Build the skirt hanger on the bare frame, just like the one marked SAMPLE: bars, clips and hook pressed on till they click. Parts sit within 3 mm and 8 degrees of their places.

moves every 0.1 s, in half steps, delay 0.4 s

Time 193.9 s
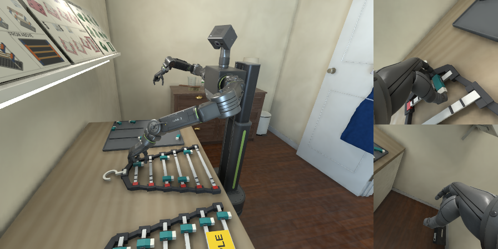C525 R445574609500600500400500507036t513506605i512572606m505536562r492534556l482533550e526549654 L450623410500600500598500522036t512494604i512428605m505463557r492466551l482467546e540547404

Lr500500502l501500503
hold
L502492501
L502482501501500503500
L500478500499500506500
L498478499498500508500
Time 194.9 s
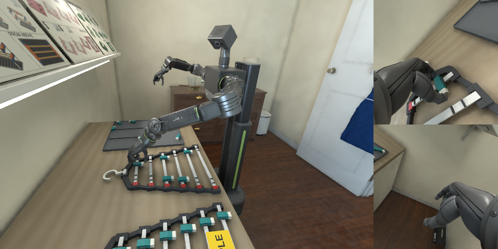C525 R445574609500600500400500507036t513506605i512572606m505536562r492534556l482533550e526549654 L450621410499600500597501522036t512494604i512428605m505463562r492466555l482467550e541547404

L468500492499500511500
L478502495
L488508496500500504500
L496516498e491504504
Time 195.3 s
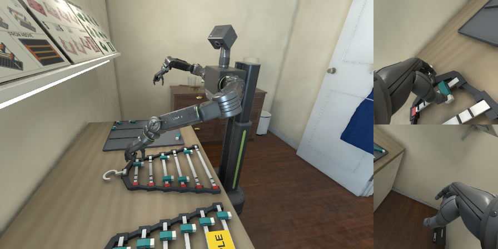C525 R445574609500600500400500507036t513506605i512572606m505536562r492534556l482533550e526549654 L446619409492600498597508522036t512494604i512428605m505463562r492466555l482467550e541547404

L500522500e488502505
L503526499e491508504
L501528498t501500500e494510503
L500528496t503500501
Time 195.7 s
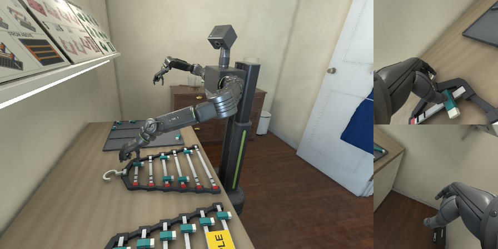C525 R445574609500600500400500507036t513506605i512572606m505536562r492534556l482533550e526549654 L441619407487599498597513522036t512494604i512428605m505463562r492466555l482467550e537549405

L501528494t504501501
hold
Lt506502501
Lt506502502
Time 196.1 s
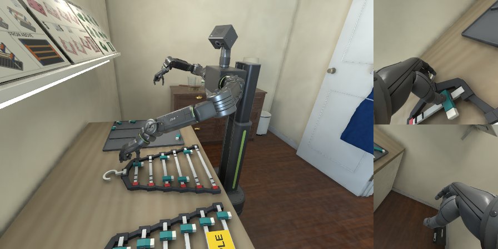C525 R446574609500600499400500507036t513506605i512572606m505536562r492534556l482533550e526549654 L441620408487599498597513522035t510493604i512428605m505463562r492466555l482467550e536548406

L499518493t507503502
L501508494
L501500494t507504501
L501492494t507504500
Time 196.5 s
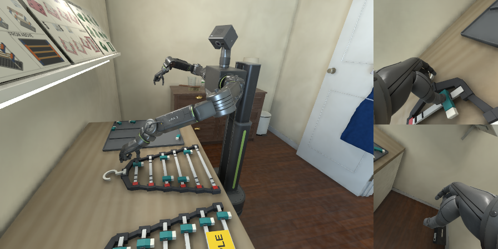C525 R446574609500600499400500507036t513506605i512572606m505536562r492534556l482533550e526549654 L441620408488599498597512522034t510492604i512428605m505463562r492466555l482467550e535548406

L502492496
hold
Lt497499500
Lt495498499
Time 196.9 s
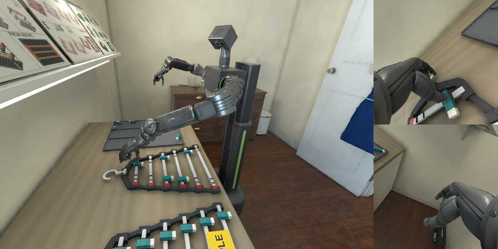C525 R445575609500600500400500507036t513506605i512572606m505536562r492534556l482533550e526549654 L441620408488599498597512522035t512493605i512428605m505463562r492466555l482467550e536548406

hold
hold
Lt499500500
L502494501t500501500i501499500
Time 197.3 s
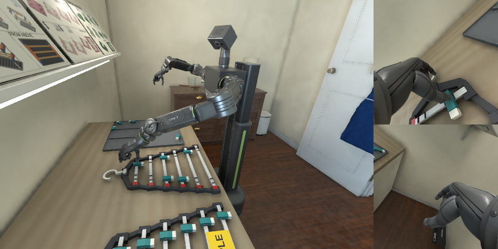C525 R445574609500600500400500507036t513506605i512572606m505536562r492534556l482533550e526549654 L440619407487599497597513522038t517496605i512428605m505463562r492466555l482467550e537548405

L502490505
L498482517i500499500
L492478536500504500500
L483480566499508497500
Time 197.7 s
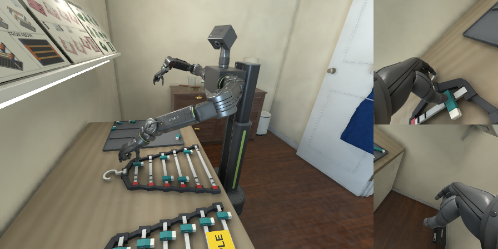C525 R445574609500600500400500507036t513506605i512572606m505536562r492534556l482533550e526549654 L440619407487599497597513522036t513494604i512428605m505463562r492466555l482467550e537548405

L476488596500512496500e458492519
L470494620500514496500e445490527
L466496636502514496500
L464498641500516496500
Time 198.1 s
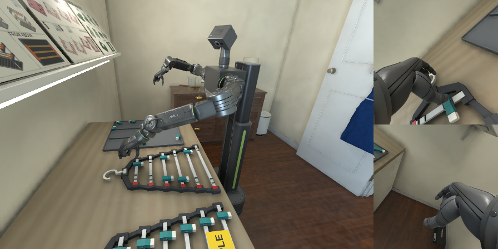C525 R445574609500600500400500507036t513506605i512572606m505536562r492534556l482533550e526549654 L439616411487599498597514521037t513495604i512427605m505463562r492466555l482467550e537547405

L463498643500516496500
L465500644500516496500e422496558
L465500644502516496500
L465498644502516496500
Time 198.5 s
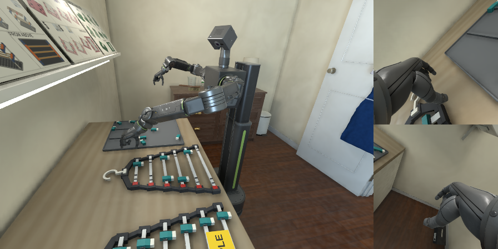C525 R445575609500600500400500507036t513506605i512572606m505536562r492534556l482533550e526549654 L434615432489599498599511513037t513495604i512427605m505463562r492466555l482467550e529546409

L465498644500518496500
L465498644500518496500e425502590
L465498642500516496500e432500595
L465498642502516496500e434506603
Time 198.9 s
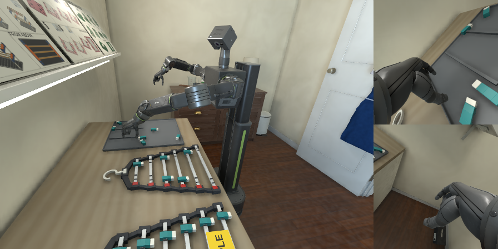C525 R445574609500600500400500507036t513506605i512572606m505536562r492534556l482533550e526549654 L427615458492600499600508503037t513495604i512427605m505463562r492466555l482467550e515546419

L465498642501516498500e441516607
L465498642499516497500e451516614
L465498642499516497500e458522623
L467500634499516497500e464526628
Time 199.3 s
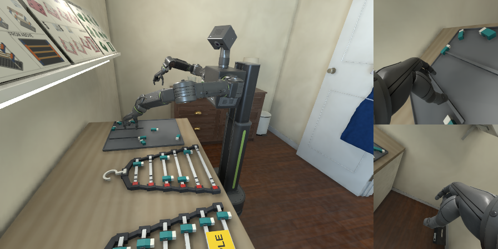C525 R445574609500600500400500507036t513506605i512572606m505536562r492534556l482533550e526549654 L420615484496600500600504493037t513495604i512427605m505463562r492466555l482467550e502546434

L469500622501514498500
L476506596501512498500
L484516569e499548579
L491522538500504500500e503548554
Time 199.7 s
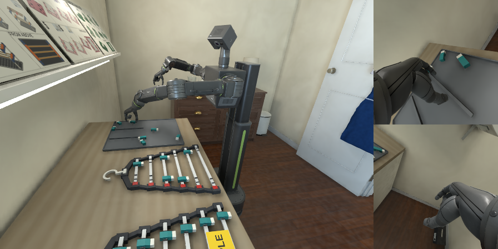C525 R445575609500600500400500507036t513506605i512572606m505536562r492534556l482533550e526549654 L414615510498600500598501483037t513495604i512427605m505463562r492466555l482467550e492548454

L496520516e504538531
L499512502e504524514
Le504516505
L504502497
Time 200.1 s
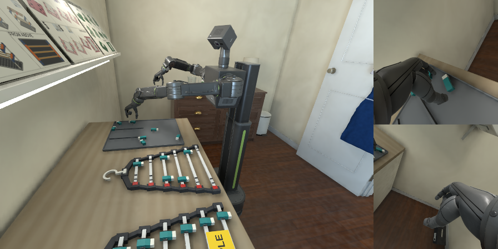C525 R445575609500600500400500507036t513506605i512572606m505536562r492534556l482533550e526549654 L409617527500600500597500476037t513495604i512427605m505463562r492466555l482467550e489554473

hold
L504500497
hold
hold
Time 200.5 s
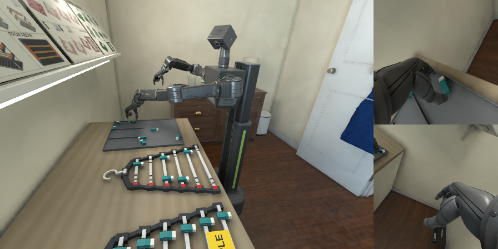C525 R445574609500600500400500507036t513506605i512572606m505536562r492534556l482533550e526549654 L409619528500600500597500476037t513495604i512427605m505463562r492466555l482467550e490559477

hold
hold
L505498496
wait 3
L504502500
L504508500e501514507
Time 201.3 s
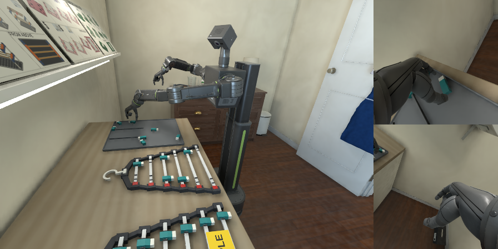C525 R445575609500600500400500507036t513506605i512572606m505536562r492534556l482533550e526549654 L409619528500600500597500476037t513495604i512427605m505463562r492466555l482467550e490560476

L504518500e505526507
L503526499502500501500
L503524499
L503516499t499496500i500503500
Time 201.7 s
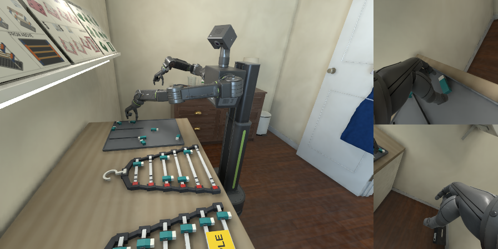C525 R445575609500600500400500507036t513506605i512572606m505536562r492534556l482533550e526549654 L409620528500600500597500476037t513495604i512427605m505463562r492466555l482467550e490560476

L504506497t499494500i500505500
L504502497t500494500i500505500
Lt500495500i500505500
Lt500496500i500505500
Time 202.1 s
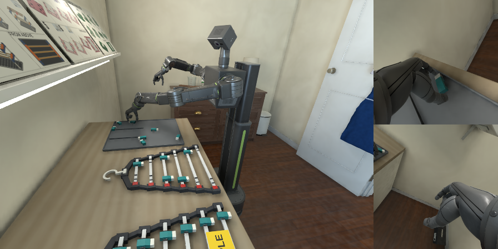C525 R445575609500600500400500507036t513506605i512572606m505536562r492534556l482533550e526549654 L409624528500600500597500476037t513495604i512427605m505463562r492466555l482467550e491564477

Lt500499500i500502500
Lt501493500i501508500m500500499r500500499l500500499
Lt501487499i501513499m500500497r500500497l500500498
Lt501485498i502515498
L503496499t501484497i502517497m500500497l501500498
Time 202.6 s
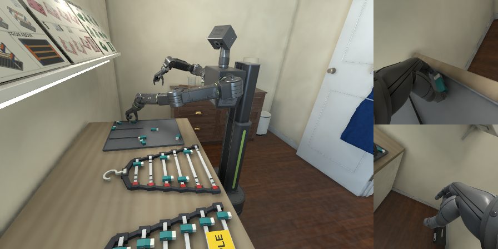C525 R445575609500600500400500507036t513506605i512572606m505536562r492534556l482533550e526549654 L409625528500600500597500476029t512489604i512432605m505463562r492466555l482467550e491565477

L503490499t501484497m500500497r500500498l501500498
L503474499r500500498
L504458497m500500497r500500498l500500498
L504448497
L504448497m500500498r500500498l500500498
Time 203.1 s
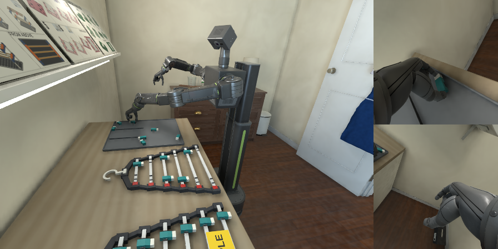C525 R445575609500600500400500507036t513506605i512572606m505536562r492534556l482533550e526549654 L409624528500600500597500476027t512488604i513434605m505463559r492466553l483467548e491565477

L503460499m500500498r500500498
L503474499
Lm500499498r499499498l500499498
hold
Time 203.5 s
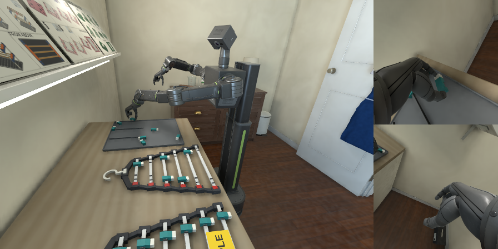C525 R445575609500600500400500507036t513506605i512572606m505536562r492534556l482533550e526549654 L409618528500600500597501476027t512488604i513434605m505463556r492466551l483467546e490562475

L504498497
hold
hold
Lr500499499l500499500 B500501501
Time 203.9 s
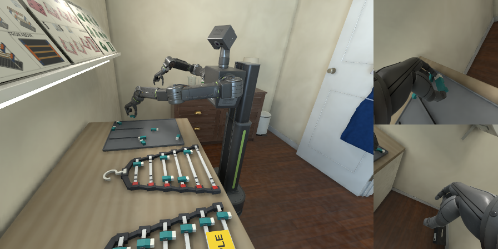C525 R445575609500600500400500507036t513506605i512572606m505536562r492534556l482533550e526549654 L409613528500600500597500476027t512488604i513434605m505462553r492466548l482466544e490559474

B498510510
B494524525
B490537539
B489544546
B490542543
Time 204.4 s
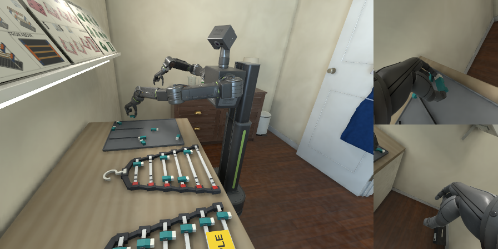C525 R445575608500600499400500507036t513506605i512572606m505536562r492534556l482533550e526549654 L409614527500600500597500476028t512488604i513434605m505462553r491465547l482465543e490559474

B493531532
B496514515
hold
hold
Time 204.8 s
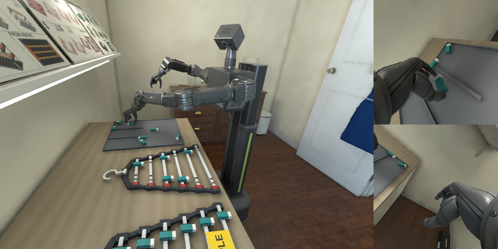C525 R445574576500600500400500495036t513506605i512572606m505536562r492534556l482533550e519549635 L419613491499600501599501488028t512488604i513434605m505462553r491465547l482465543e503559452

hold
hold
hold
hold
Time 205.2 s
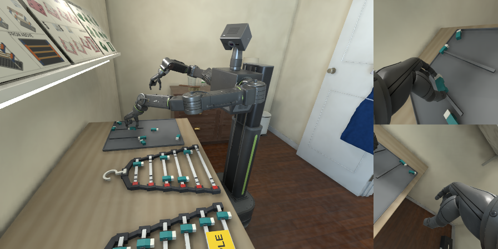C525 R445575567500600499400500491036t513506605i512572606m505536562r492534556l482533550e518549624 L423613481500600500600500492028t512488604i513434605m505462553r491465547l482465543e511559441

hold
hold
Lt502484497i501516497r500499500
hold
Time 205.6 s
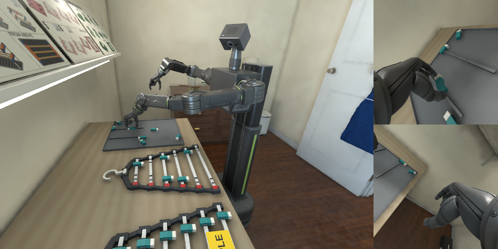C525 R445574567500600500400500491036t513506605i512572606m505536562r492534556l482533550e517549625 L423613481500600500600501492028t512488604i513434605m505462553r491465547l482465543e511559441

hold
L508498498500504500500
L514498496500508500500
L531498489500522500500
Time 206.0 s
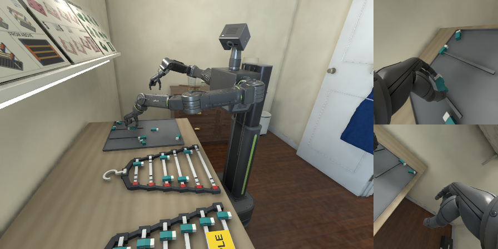C525 R445575567500600500400500491036t513506605i512572606m505536562r492534556l482533550e517549625 L422614481500600500600500492028t513488604i513434605m505462553r492464547l482465543e511559441

L548498482500536500500
L570498474502554501500
L585498468502568501500
L596498465501576498500
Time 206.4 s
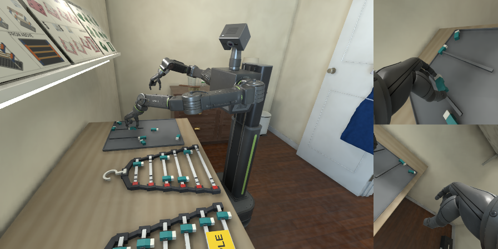C525 R445575567500600500400500491036t513506605i512572606m505536562r492534556l482533550e517549625 L424614481500600500599500489028t513488604i512434605m505462553r492464547l482465543e511559440

L598498464501578498500
L598498464501578498500e547512428
L598498464503580499500t500484498e547514437
L598498464503580499500
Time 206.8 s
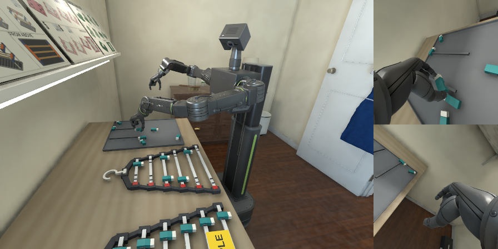C525 R445575567500600500400500491036t513506605i512572606m505536562r492534556l482533550e517549625 L436614476499600500590501457028t514488604i512434605m505462553r492464547l482465543e517561425

L600498465501580498500
L600498465501580498500
L600498465501580498500
L598500464502580496500
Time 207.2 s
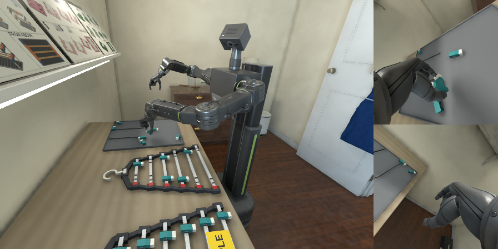C525 R445575567500600499400500491036t513506605i512572606m505536562r492534556l482533550e517549625 L453614470499600500560501420028t513488604i512434605m505462553r492464547l482465543e526563410

L597498466502580496500e524492476
L597498466499582497500e517468477
L598498464499580497500e512450477
L598498464499580497500e509440480
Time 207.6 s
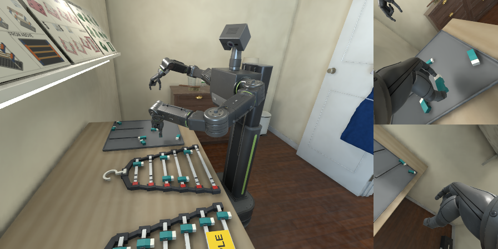C525 R445575567500600500400500491036t513506605i512572606m505536562r492534556l482533550e517549625 L470613464500600500516501401028t513488604i512434605m505462553r492464547l482465543e533566403

L598498464499580497500e507434483
L598498464499580497500e507434486
L600498465500580496500t499483497e506434489
L599500462500580496500e505430496
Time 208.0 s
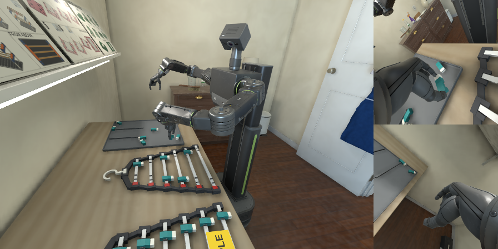C525 R445575567500600500400500491036t513506605i512572606m505536562r492534556l482533550e517549625 L487613458500600500468500405028t513488604i512434605m505462553r492464547l482465543e537562398

L597500463499578497500e502428501
L588502467499572497500e504430502
L578506471499562497500e498448508
L557518478499544497500t502484497e492466511
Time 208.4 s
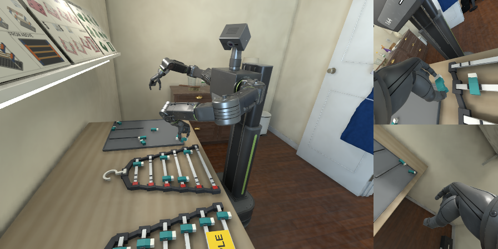C525 R445575567500600500400500491036t513506605i512572606m505536562r492534556l482533550e517549625 L504613452501600499427500431028t512488604i512434605m505462553r492464547l482465543e539551395

L537528486499528497500e485478515
L520526492498514499500e482486517
L509518496500506500500e485488515
L503508499e489486512
